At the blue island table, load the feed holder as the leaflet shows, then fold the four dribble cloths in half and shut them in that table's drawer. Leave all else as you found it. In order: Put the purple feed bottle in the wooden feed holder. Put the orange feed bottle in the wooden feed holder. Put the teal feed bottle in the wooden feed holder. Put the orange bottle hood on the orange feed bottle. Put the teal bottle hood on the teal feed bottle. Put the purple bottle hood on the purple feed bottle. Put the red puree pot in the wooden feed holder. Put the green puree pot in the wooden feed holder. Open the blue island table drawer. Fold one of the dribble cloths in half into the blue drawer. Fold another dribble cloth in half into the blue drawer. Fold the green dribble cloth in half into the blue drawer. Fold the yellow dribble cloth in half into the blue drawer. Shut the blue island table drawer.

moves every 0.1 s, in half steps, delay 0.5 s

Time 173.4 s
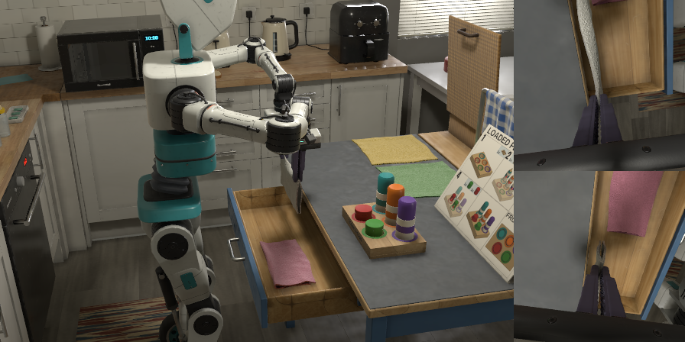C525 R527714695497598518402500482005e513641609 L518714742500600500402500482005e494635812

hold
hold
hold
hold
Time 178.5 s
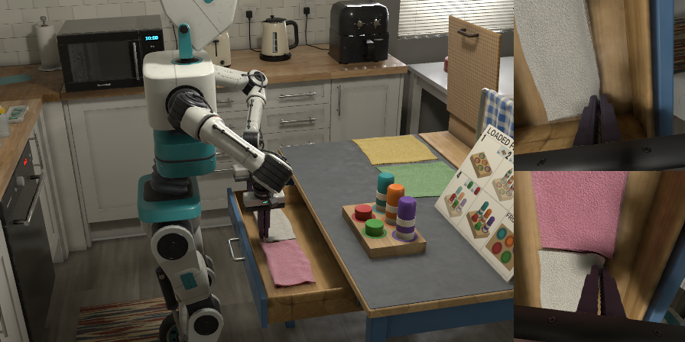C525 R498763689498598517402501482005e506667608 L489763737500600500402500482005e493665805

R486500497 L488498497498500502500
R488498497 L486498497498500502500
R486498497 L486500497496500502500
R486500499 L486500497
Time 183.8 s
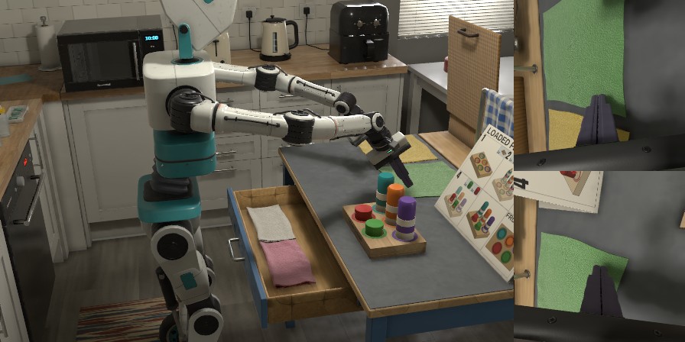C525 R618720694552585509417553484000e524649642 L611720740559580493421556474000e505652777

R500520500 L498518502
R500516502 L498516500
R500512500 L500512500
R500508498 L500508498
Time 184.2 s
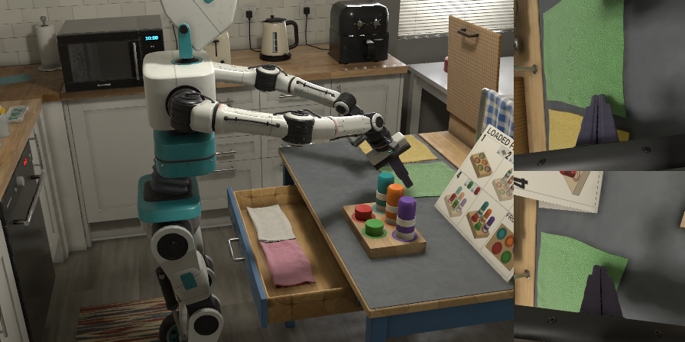C525 R618721694552585509417553484000e524650642 L611721740560580493422556474000e505652777

R500508500 L500508498
R500508500 L500508500
R500508500 L500510500
R500508500
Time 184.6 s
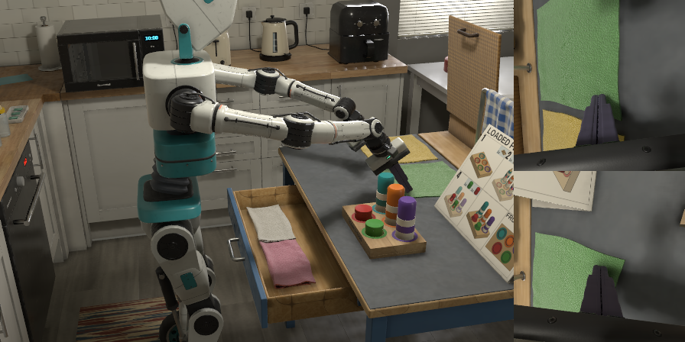C525 R618725694553584510417554486000e524652643 L611725740560580494422556473000e504655776

R500508500
hold
hold
R494506500 L494508498e504494504
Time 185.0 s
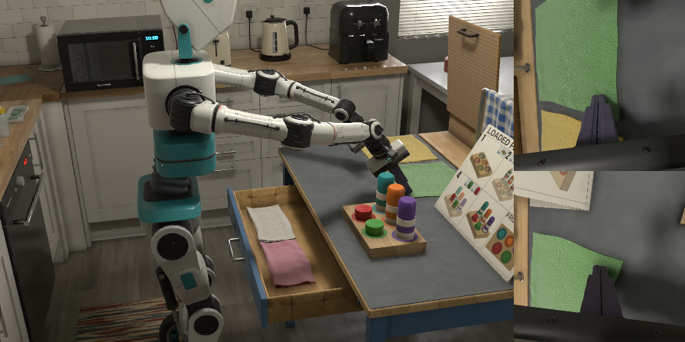C525 R618727694553584510417554486000e524653643 L611726740560580494422556473000e504655775

R486506497 L486506497
R470506494 L470504494
R456504493 L457506491
R451504490 L451506490
R451506490 L448506492
R451506490 L450506492
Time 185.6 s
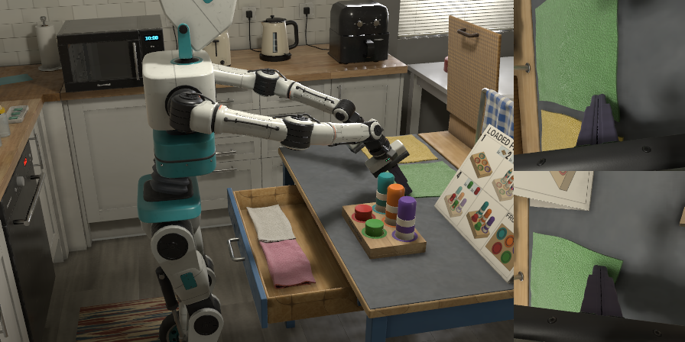C525 R618727694553584510417554486000e523653643 L611726740560580494422557473000e504655775

R451506490 L450506492
R451506490 L450506492
R451506490 L450506492e494486526
R451506490 L450506492e497488520
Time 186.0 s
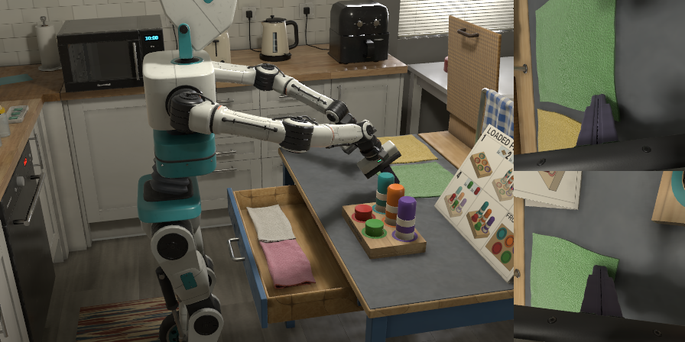C525 R610727692554584510418555486000e522651634 L603726738561579494422557473000e504652785

R451506490 L449506490
R449506490 L449506490
R449506490500500504500 L450506492
R451506490e490494477 L450506492
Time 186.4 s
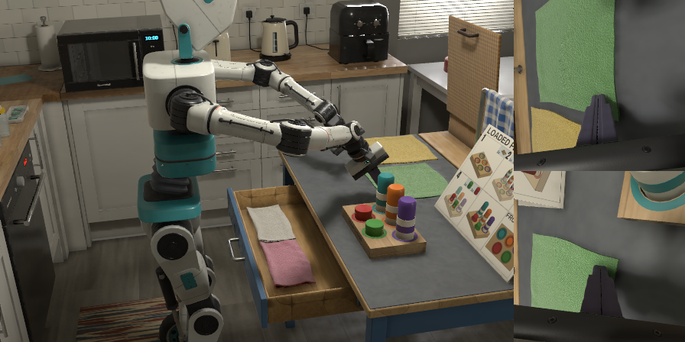C525 R600727691554584510418555486000e520650626 L593726737561579494423557473000e502651792

R451506490e490492477 L450506492
R449506490 L450506492
R449506490 L451506490
R451506490 L449506490
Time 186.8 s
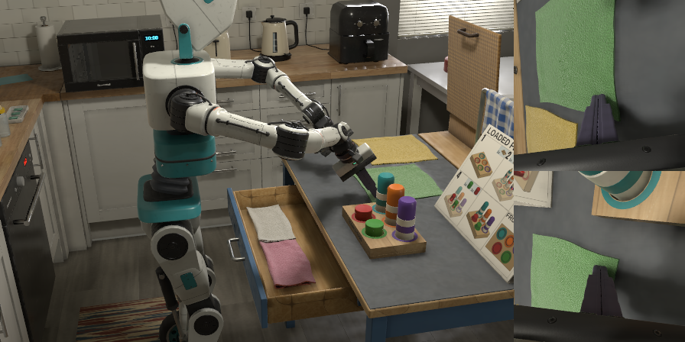C525 R590727689554584510418555486000e517650619 L583726735561579494423557473000e501649797

R451506490 L448506492
R449506490 L450506492
R449506490 L450506492
R449506490 L450506492e498498506
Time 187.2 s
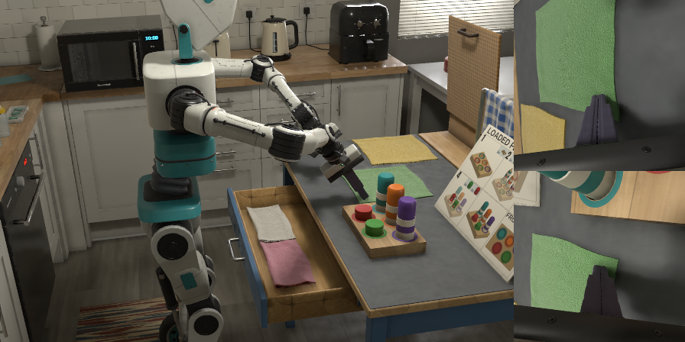C525 R581727687554584510417555486000e515649614 L574726733561579494422557473000e499649800

R449506490 L448506492
R449506490 L448506492
R451506490 L451506490
R457506491 L456506493
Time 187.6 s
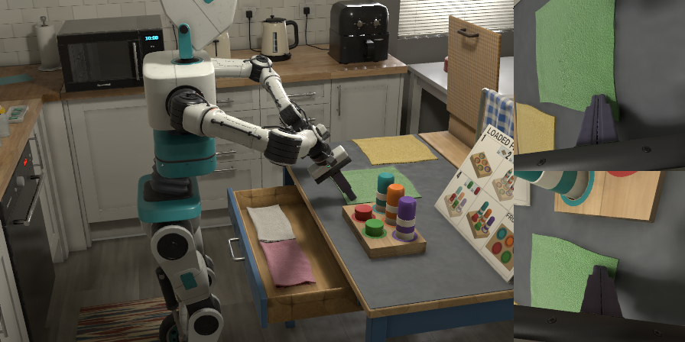C525 R570727685554584510417555486000e512649609 L563726731561579494422557473000e498650803

R463506491 L462506493
R476506494 L476506496
hold
hold
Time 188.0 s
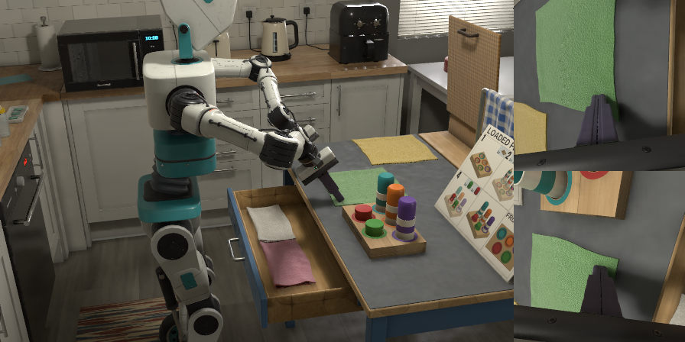C525 R560727683554584510417555486000e509650605 L553726729561579494422557473000e497650804

R496490500 L496490500
R502478500498500506540e506478500 L502478502502500506540
R522478502497500514540e513472511 L522480506501502514540
R540490503494500524540e520476522 L538490507498506526540
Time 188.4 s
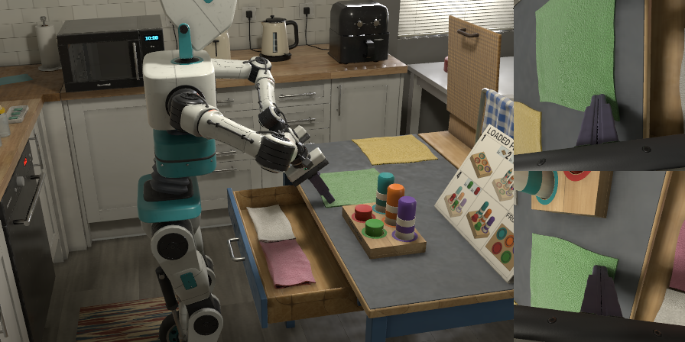C525 R553727682554584510418555486000e507651603 L546726728561579494422557473000e497652804

R546494505494500528540e526478532 L544494507496506532540
R546494505496500528540e527478538 L546494507496506530540
R544492505496500528531 L544492505494506530520
R544492503496500528500 L542492505496506532500
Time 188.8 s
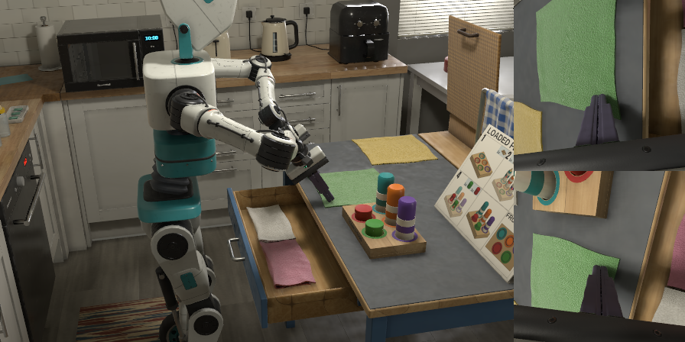C525 R553725682552585509417553485000e508649603 L546724728559581494421556473000e497650804

R544494503494500528500 L542494507496506530500
R544494505494500528500 L540494507496506530500
R542492505496500526500 L539494509496506528500
R538492503496500524500 L538492507496506526500
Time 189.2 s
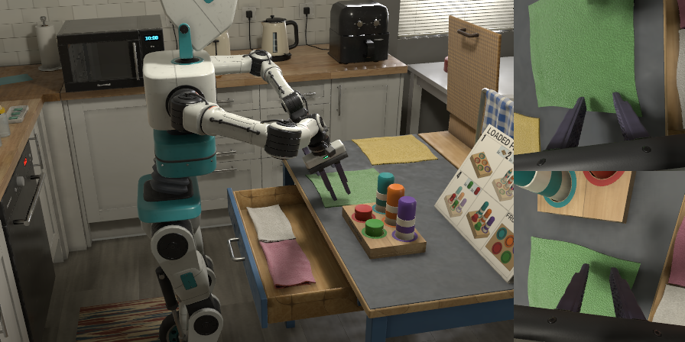C525 R563723683534594506408535484044e513644610 L555722730540591490410537476055e498644803

R526496502497500516500 L524494504499504518500
hold
L504500502
L502500502
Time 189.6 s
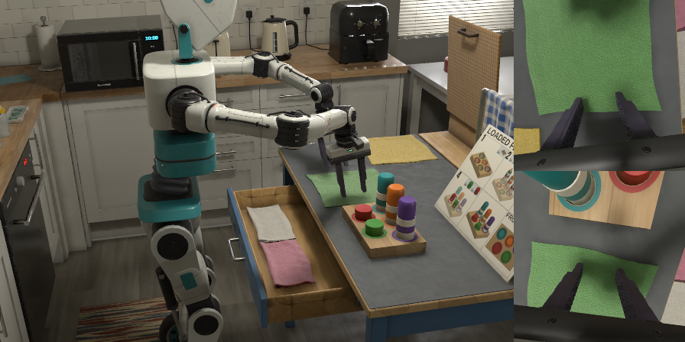C525 R572721684513599502402513483056e520642623 L565721731517598486403513479056e502645795

R502500498
hold
hold
R502500498 L502500502
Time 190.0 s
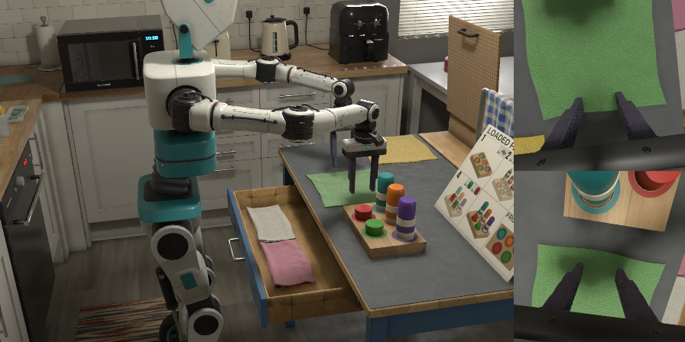C525 R578720685500600501402500482056e523643634 L570719732502599483402499483056e505646783

hold
hold
hold
R498512500 L498514500498500500500
R496524500 L498526498
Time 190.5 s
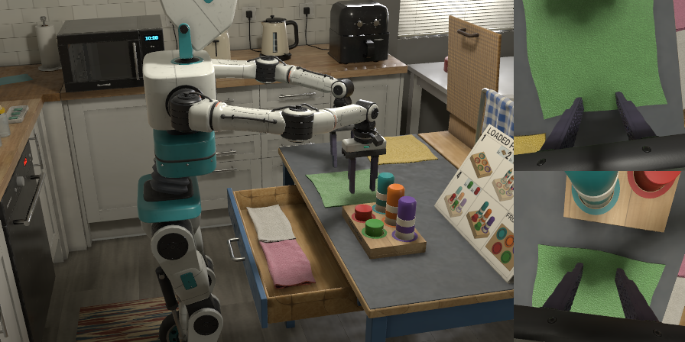C525 R578720684500600500402501482056e523643633 L570719732503599484402500482056e505646783

R496528500 L498530498e498506500
R496526498 L496526498e500508498
R498520500 L498520500e498512500
R500514500 L500514500e498510498
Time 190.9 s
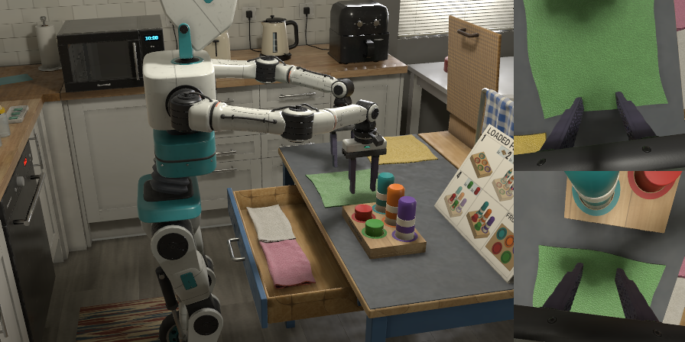C525 R578720684501600500402501482056e523643633 L570720732503599484402500482056e505646783

R500512500 L500512500e498502500
R500510500 L500510500
R500506500 L500506500
hold
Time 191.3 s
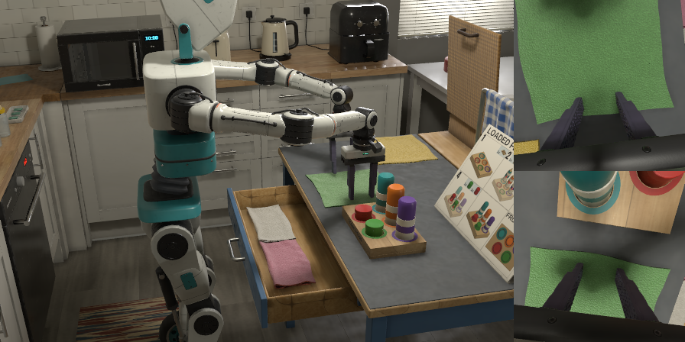C525 R577726684500600500402501482056e523645633 L569726732503598483402500482056e504648783

R500504500498500502500
hold
R500504500500500500500
hold
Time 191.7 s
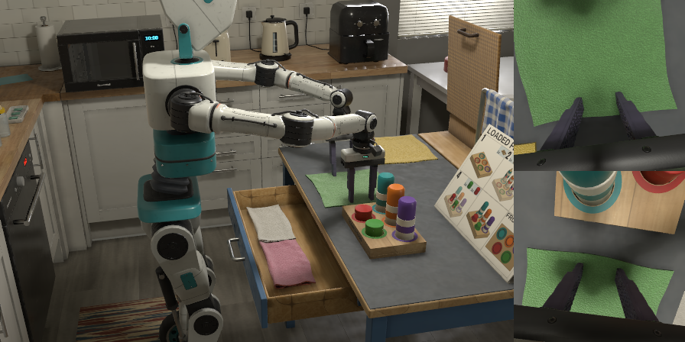C525 R577728684501600500402501482056e523647634 L570728732503598483402500482056e504649782

hold
R500504500500500500497 L500504500498500500497
hold
hold
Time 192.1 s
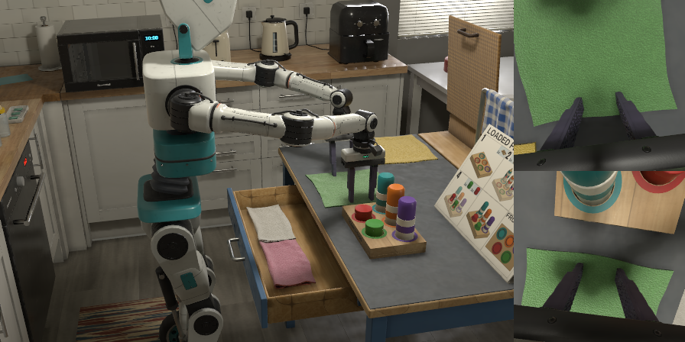C525 R577728684500600499402500482056e523647634 L570728732503598483402500482056e504649782

hold
R500504500500500500497 L500506500500500502497
hold
R500504500500500500497 L500504500500500500497
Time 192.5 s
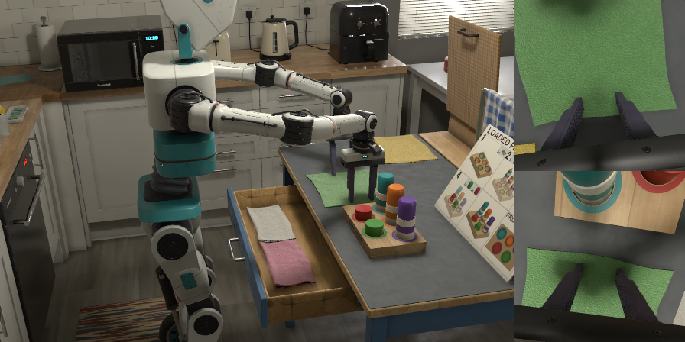C525 R577728684501600500402500482056e523647634 L570728732504598482402500482056e504649783

hold
R500504500500500502497 L500506500500500500497
hold
R502504500500500500497 L500504502500500500497
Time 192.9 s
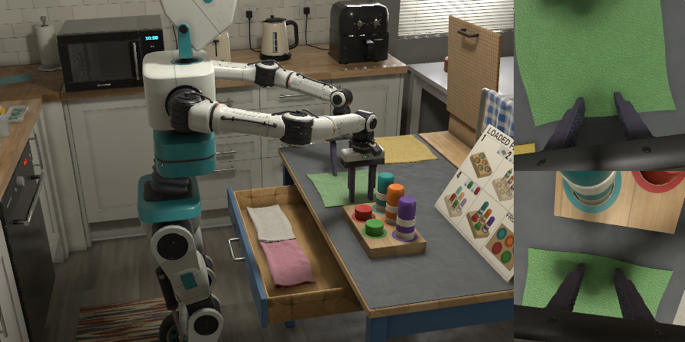C525 R577728684501600500402500482051e523647634 L570728732503598482402500482051e504649783

hold
R500504500500500500497 L500506500500500502497
hold
R500504500500500500497 L498504500500500500497
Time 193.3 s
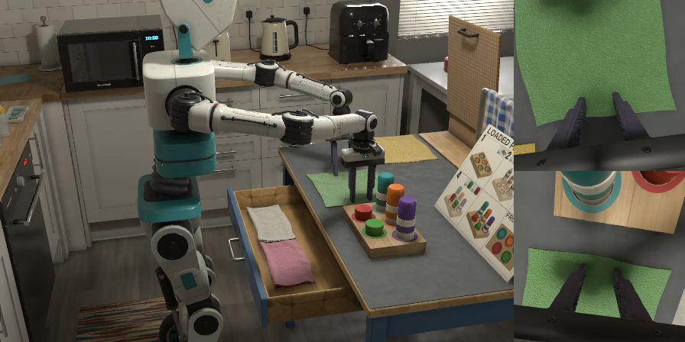C525 R577728684500600500402500482046e523647634 L570728732504598482402500482046e504649783

hold
R502504500500500500497 L500504502500500500497
hold
R500504500500500500497 L500506500500500502497
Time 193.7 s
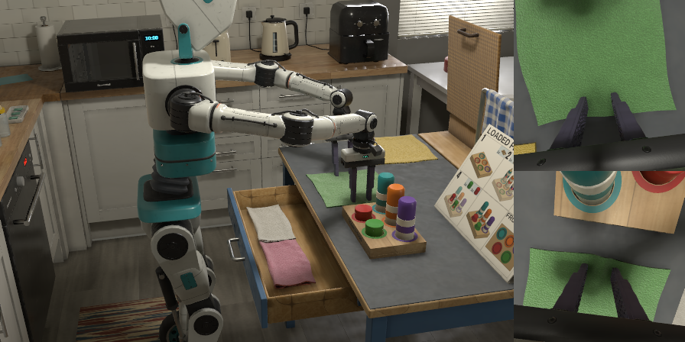C525 R577728684500600500402500482041e523647634 L570728732503598482402500482041e504650783

hold
R500504500500500500497 L500504500500500500497
hold
R502504500500500500497 L498504502500500500497
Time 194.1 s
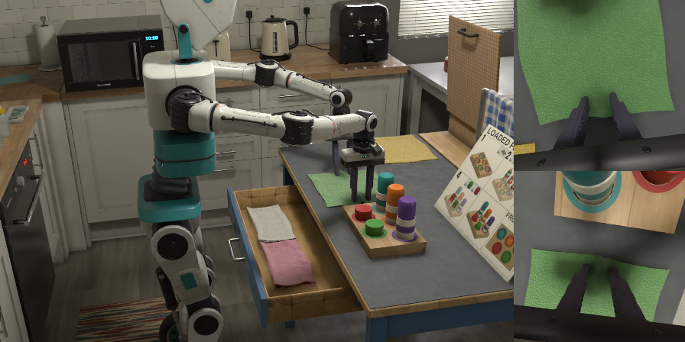C525 R577728684500600500402500482035e523647634 L570728732504598482402501482036e504649783

hold
R500504500500500500497 L500506500502500502497
hold
R500504498500500500497 L500504500500500500497
